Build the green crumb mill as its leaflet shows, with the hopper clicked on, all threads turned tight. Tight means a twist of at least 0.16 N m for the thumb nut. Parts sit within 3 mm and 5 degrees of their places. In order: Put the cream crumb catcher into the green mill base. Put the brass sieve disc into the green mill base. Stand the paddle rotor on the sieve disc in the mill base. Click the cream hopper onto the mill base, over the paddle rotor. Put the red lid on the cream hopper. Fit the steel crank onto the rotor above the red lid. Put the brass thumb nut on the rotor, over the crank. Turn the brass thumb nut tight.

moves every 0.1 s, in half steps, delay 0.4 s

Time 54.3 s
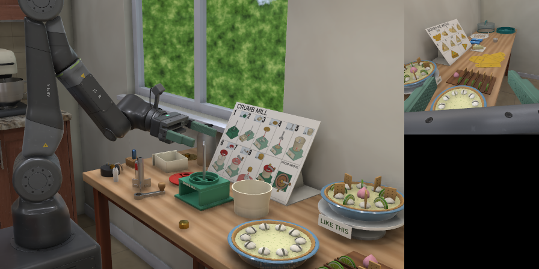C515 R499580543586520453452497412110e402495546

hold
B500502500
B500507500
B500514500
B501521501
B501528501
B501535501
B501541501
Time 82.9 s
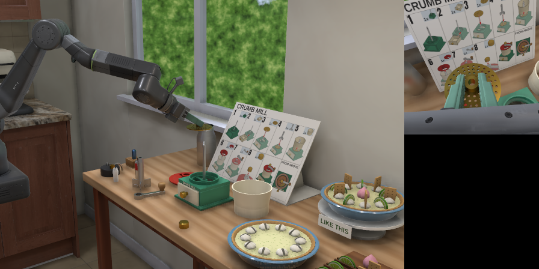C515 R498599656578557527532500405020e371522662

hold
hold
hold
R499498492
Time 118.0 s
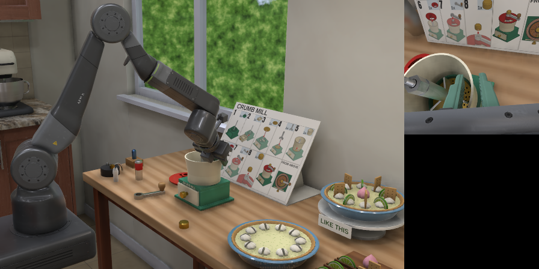C515 R514623623530568567583516446022e437509576

hold
hold
hold
hold
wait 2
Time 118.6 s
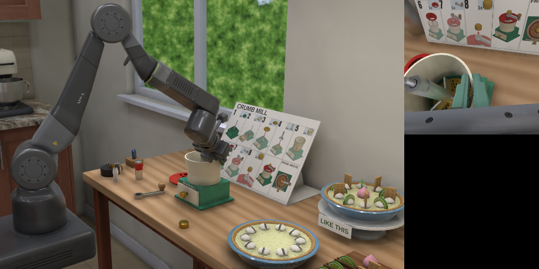C515 R514622623530568567583516446005e437509576

R498496500
hold
hold
hold
R498498500500500500500
hold
hold
hold
R498498500500500500500
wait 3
R498498500500500500517
hold
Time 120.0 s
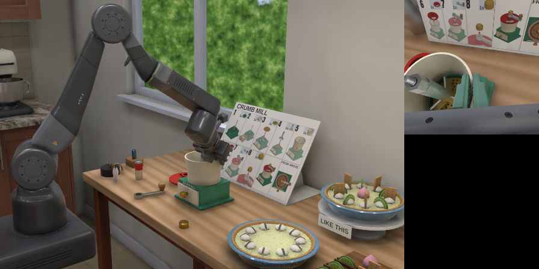C515 R514622623529567568584516448004e437510575

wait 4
R496496499
R497488495500502500500
R495476491500504500500
R494460487498502500500
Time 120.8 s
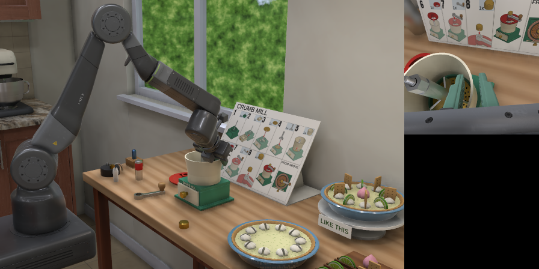C515 R514622623529567568584516448021e437510575

R492448488498496500500
R493450507496486497500
R495460530492476497500
R496468558491466494500
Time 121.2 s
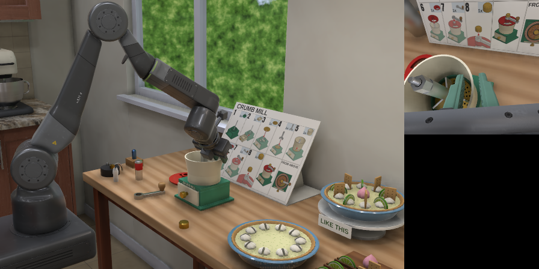C515 R513619621530568567583516447021e435508575

R497474581489456492500
R492480594485448491500
R484490597483442491500
R471508590483438491500
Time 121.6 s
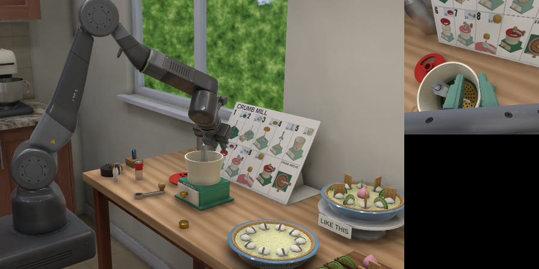C515 R512609625522570568590512458021e429505575

R458528580486438489508
R446548568486442489500
R440564557485444491530
R437570550485446491500
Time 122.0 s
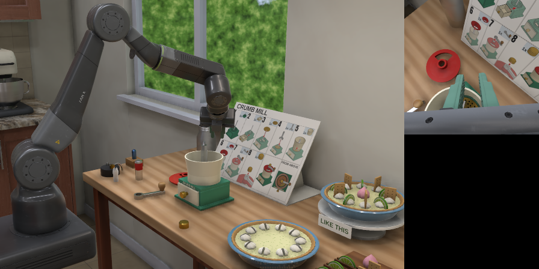C515 R510606645500577564600503497021e434509584

R438572546485448491530
R440572543487450492500
R449570540489456494500
R461564530492472497500
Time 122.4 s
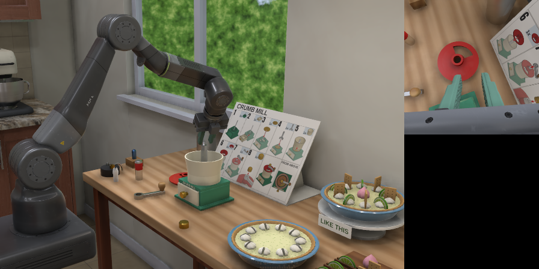C515 R499618660479585549591499541040e438516597

R475556518496484497500
R487540508
R491524503
R496510499
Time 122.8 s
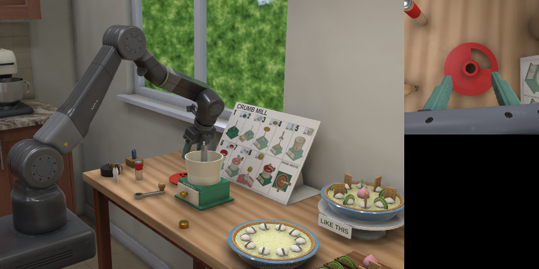C515 R488632669470590533573500568060e440525611

hold
hold
hold
hold
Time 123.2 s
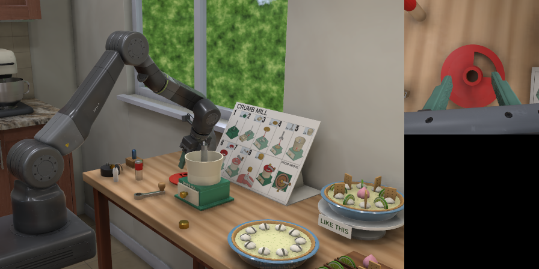C515 R484642672469591529568500573060e441529616

hold
R501498496
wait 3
R498504500
R496512501500500500496
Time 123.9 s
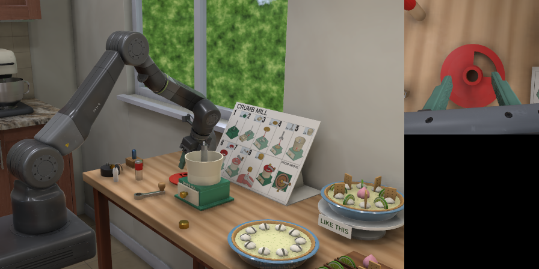C515 R485642672469591529568500573060e441529616

R493524503
R493532505500500500493
R493536505
R491532505
R491526503
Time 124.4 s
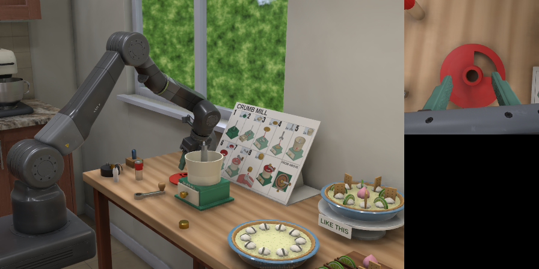C515 R484643672469590529568500573060e442530617

R496516501
R498506500
hold
R498498500500500500460
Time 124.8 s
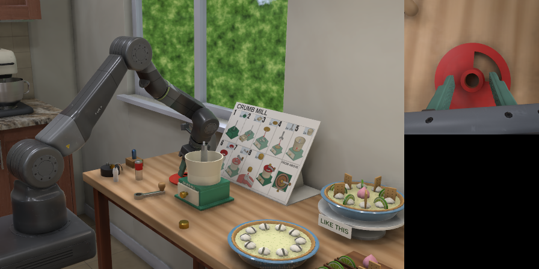C515 R483651673469590529568500573053e443534620

R498498500500500500460
R498498498500500500460
hold
R500498498
hold
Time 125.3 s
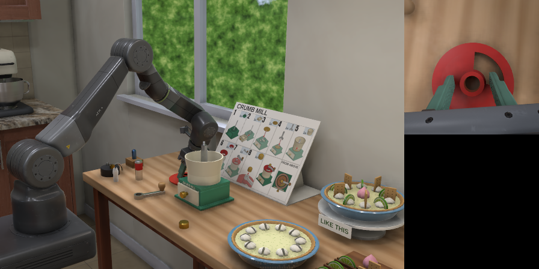C515 R482654673469590529568500573053e444535621

hold
R498498500500500498460
R498498500500500498490
R498500500500500500490
R500500498500500500490
hold
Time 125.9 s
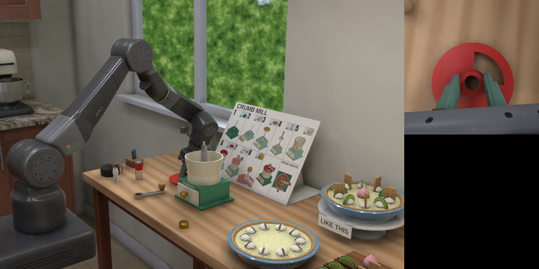C515 R482654673469591529568500573035e444535621

hold
hold
hold
hold
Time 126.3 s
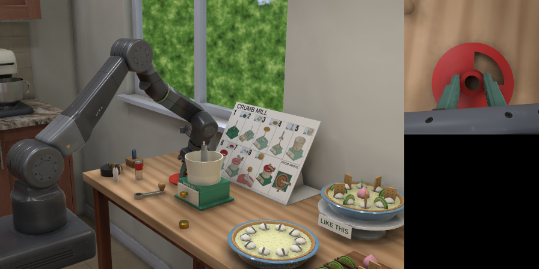C515 R482654673469591529568500573034e444535621

R498488498
R498474498
R498450498500498498500
R499432496500492498500
R500418490501478492500
R501414484502466486500
R501422482501458482500
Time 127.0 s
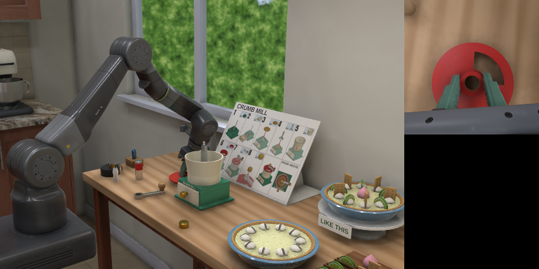C515 R482651673469591529568500573034e443533620

R501436482501456482500
R503454484502462486500
R502466486502470488500
R500468486500468486500
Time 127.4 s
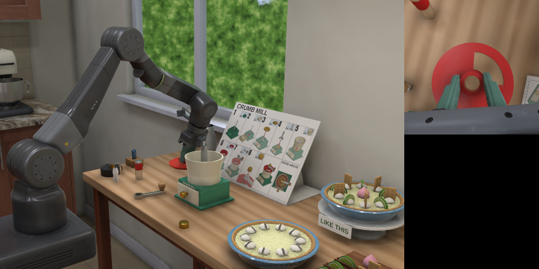C515 R483634671471592525556495582034e437525615

R501464484501462484500
R503464482500456486500
R503464482500454486500
R505466483498452486500
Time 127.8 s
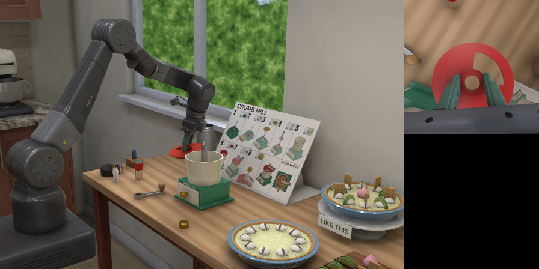C515 R483624668476595519529489595034e432520612

R505470483498450486500
R505474485496450487500
R505476483496450487500
R505480485496450489500
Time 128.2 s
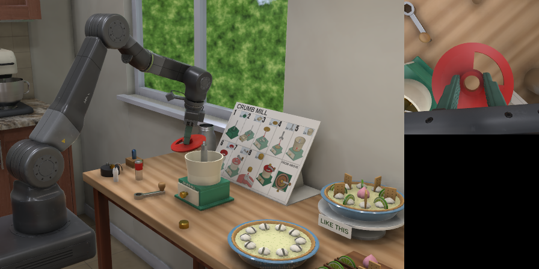C515 R484617665481597513501487599034e427516609

R505482485494450489500
R507486485492450488500
R507486485491450490500
R507488485491450492500
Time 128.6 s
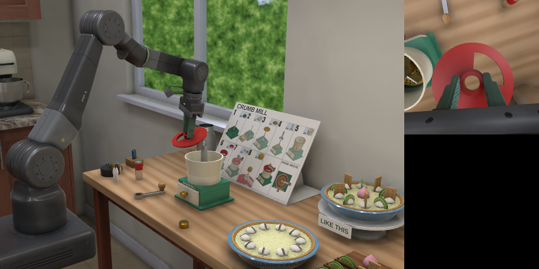C515 R485610661489599504458492590034e424514608

R507488485491450492500
R507486485491450492500
R507486485491452492500
R507486485489452494500
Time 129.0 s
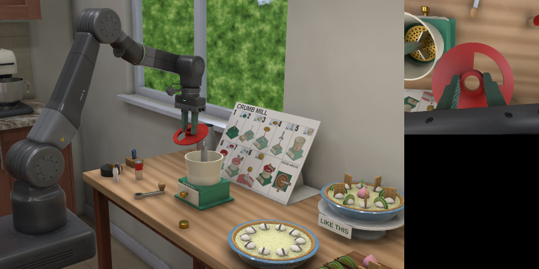C515 R487607658497600496426501567034e422512608

R507486485487450496500
R507486485486450498500
R507486485484450497500
R506486487484452499500
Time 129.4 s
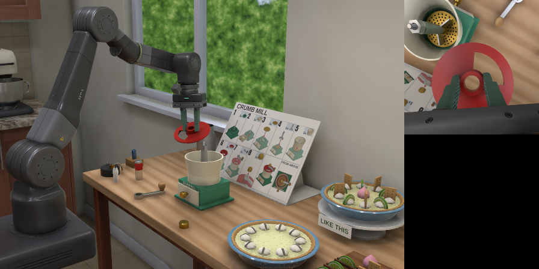C515 R489605655505599489407509535034e420511607

R506486487482452499500
R509486485482452499500
R509484483482452501500
R510484479482452501500
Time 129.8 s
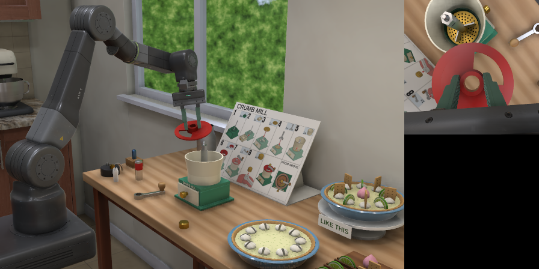C515 R490602652513597482401513496034e418510607

R511484473482454499500
R516484454482458499500
R523486437486462502500
R527490425492478501500
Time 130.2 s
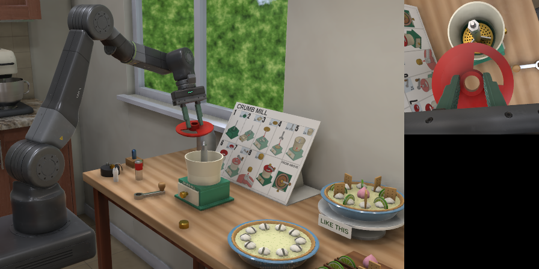C515 R492599650520595476408510463034e417510606

R525496423496492499500
R518508440
R511520461
R503530482
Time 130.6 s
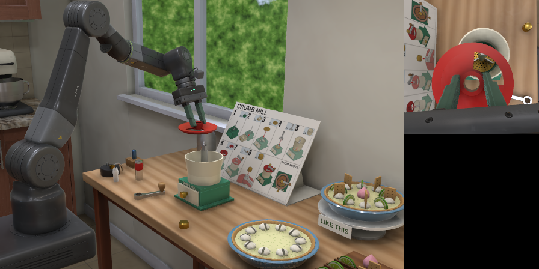C515 R495596642529591471426502433034e415507602

R499534494
R498532498
R498524498
R498510500
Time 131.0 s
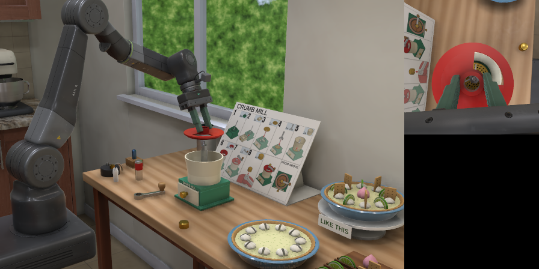C515 R501598628531590471431500428034e416505596

R498502500
hold
hold
R496498497
